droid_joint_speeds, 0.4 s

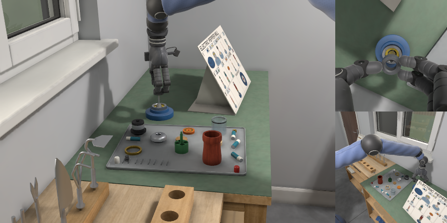R joints -4 120 -45 65 -53 44 -6, 349 -1132 105, 0 -4 -100, 23 97 -4, 29, tips 0 -28 159, 15 24 161, -15 24 161. Torso joints 505. Base. Camera 1051 274 647, -43 -82 -37, -88 48 -3

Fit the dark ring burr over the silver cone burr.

[0.02, -0.10, -0.01, 0.04, 0.06, -0.14, 0.05, 0.90, 0.000, 0.000, 0.000, 0.000, 0.000, 0.000, 0.000, 0.000, 0.000, 0.000, 0.000, 0.000, 0.000]
